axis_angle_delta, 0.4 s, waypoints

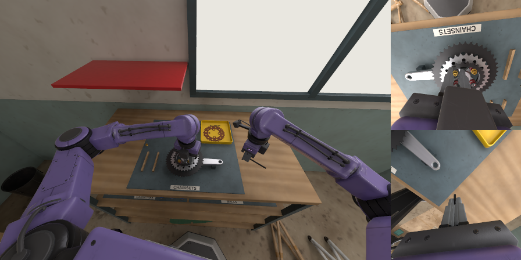R 470 -129 123, 0 0 -100, 89 -45 0, 4. L 425 115 86, 0 -1 -100, 11 99 -1, 15. Base. Head 13 46. Camera 129 18 599, 68 15 -72, 22 -98 0

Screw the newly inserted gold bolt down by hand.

right position: 0.0 0.0 0.0; gripper: 0.0
left position: 0.0 0.0 0.0; rotation: 0.01 0.00 1.00 62.1
base: 0.0 0.0 0.0
head: -0.1 0.0
